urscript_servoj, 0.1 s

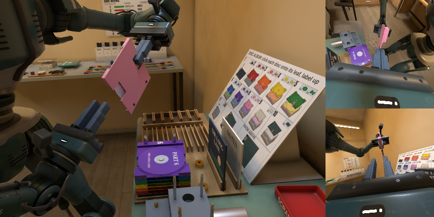R joints 59 41 -119 111 57 63 -13, 311 2 219, 20 84 50, 97 -24 1, 20. L joints 60 68 -55 118 130 -70 -60, 353 143 300, -18 -81 -56, -98 21 1, 0. Torso joints 405. Base. Camera 603 -434 421, -28 88 -39, 96 29 -5
servoj([1.0253, 0.7242, -2.0697, 1.9364, 0.9873, 1.0987, -0.2352]) # right
rq_move(208) # right
servoj([1.0413, 1.1800, -0.9587, 2.0544, 2.2750, -1.2230, -1.0438]) # left
rq_move(255) # left
set_torso([0.405])
set_base([0.000, 0.000, 0.0000])

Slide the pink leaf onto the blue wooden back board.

servoj([1.0242, 0.7238, -2.0694, 1.9359, 0.9884, 1.0999, -0.2341]) # right
servoj([0.9891, 1.1734, -0.9534, 2.0693, 2.3184, -1.1818, -1.1155]) # left
